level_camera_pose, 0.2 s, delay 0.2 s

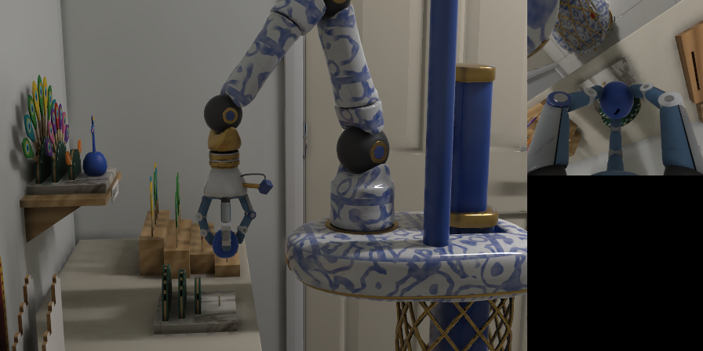R -79 436 1487, 1 100 -1, -84 0 -55, 44, tips 0 -27 146, 26 16 146, -27 17 146. Base. Camera 1394, 0 20 98, 100 1 0
R480609622501600499416500445044t500500500i500500500m500500500 B500500500

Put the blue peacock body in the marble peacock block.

R478617630501600500404501472029t500532482i461477473m539476473
